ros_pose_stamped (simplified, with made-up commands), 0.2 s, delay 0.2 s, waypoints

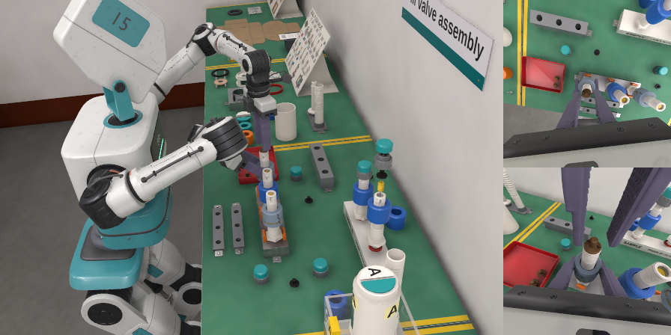R 437 113 126, 72 17 -67, 23 -97 0, 55. L 431 110 232, 0 0 -100, 36 -93 0, 33. Base. Camera 394 -1103 994, 0 82 -57, 99 -5 -8
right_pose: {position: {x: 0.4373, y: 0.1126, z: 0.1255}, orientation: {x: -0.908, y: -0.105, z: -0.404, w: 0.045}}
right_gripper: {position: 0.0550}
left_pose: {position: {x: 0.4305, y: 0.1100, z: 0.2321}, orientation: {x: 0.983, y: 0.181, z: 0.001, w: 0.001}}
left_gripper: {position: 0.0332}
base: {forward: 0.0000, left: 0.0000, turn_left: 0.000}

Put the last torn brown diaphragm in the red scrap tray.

right_pose: {position: {x: 0.4373, y: 0.1125, z: 0.1255}, orientation: {x: -0.908, y: -0.100, z: -0.404, w: 0.043}}
right_gripper: {position: 0.0462}
left_pose: {position: {x: 0.4305, y: 0.1100, z: 0.2221}, orientation: {x: 0.983, y: 0.181, z: 0.001, w: 0.001}}
